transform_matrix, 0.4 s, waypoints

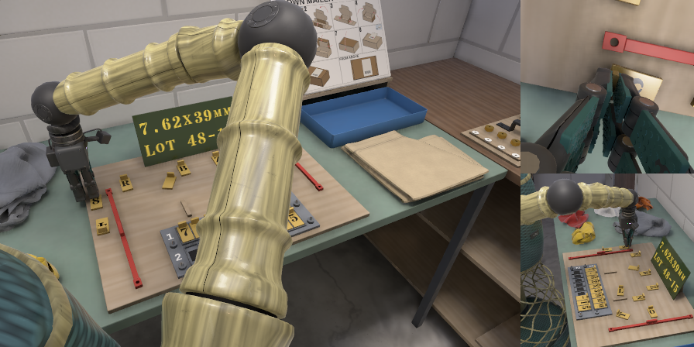R 582 238 39, 0 0 -100, -83 -56 0, 5. Base. Camera -9 -295 632, 78 15 -61, 21 -98 2
matrix: 0.564 -0.826 0.001 0.582 -0.826 -0.564 0.000 0.238 0.000 -0.001 -1.000 0.039; gripper: 0.005
base: 0.000 0.000 0.000

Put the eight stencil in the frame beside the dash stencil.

matrix: 0.564 -0.826 0.001 0.580 -0.826 -0.564 0.000 0.223 0.000 -0.001 -1.000 0.066; gripper: 0.000
